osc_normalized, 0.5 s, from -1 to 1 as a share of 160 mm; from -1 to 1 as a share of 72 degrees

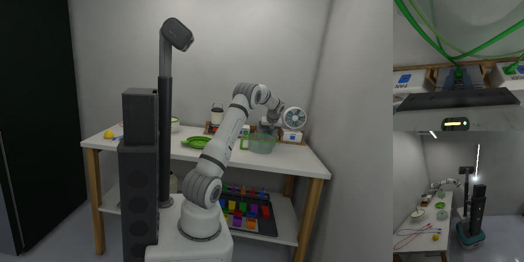R 542 544 55, 15 48 -86, -95 30 0, 17. Base. Camera -70 -689 452, 13 95 -30, 99 -12 6

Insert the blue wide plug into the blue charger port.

[-0.003, -0.012, 0.029, -0.001, -0.002, 0.000, 0.50, 0.000, 0.000, 0.000]
